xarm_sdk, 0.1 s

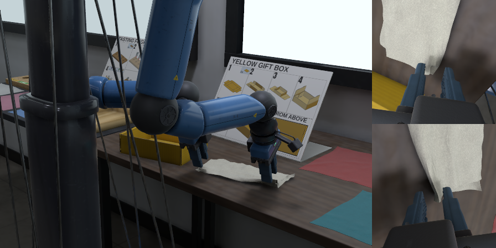R 369 -225 46, 38 9 -92, 90 21 39, 26. L 322 -21 47, 38 8 -92, -90 -21 -39, 26. Base. Camera -687 -894 553, 70 65 -29, 68 -73 1
right.set_servo_cartesian([368.5, -224.8, 45.8, 157.3, 0.0, 103.2])
right.set_gripper_position(235)
left.set_servo_cartesian([321.6, -20.6, 46.5, -157.3, -0.5, -77.3])
left.set_gripper_position(232)
base.move(0.0, 0.0, 0.0)

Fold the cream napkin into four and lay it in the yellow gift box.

right.set_servo_cartesian([360.5, -224.1, 57.7, 159.6, -0.9, 96.7])
right.set_gripper_position(271)
left.set_servo_cartesian([338.4, -18.4, 58.5, -159.7, -1.5, -84.2])
left.set_gripper_position(268)
base.move(0.1, -0.1, 0.0)
